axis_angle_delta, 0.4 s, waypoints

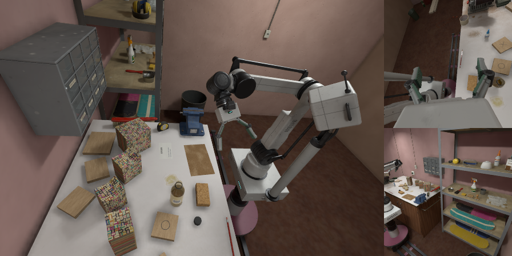R 398 254 466, -34 68 -65, 94 24 -24, 126. Base. Camera 695 706 942, -17 -74 -65, -98 10 14

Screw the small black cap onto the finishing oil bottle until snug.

position: 0.0 0.2 0.0; rotation: -0.97 0.01 0.24 0.1
base: 0.0 9.5 0.0
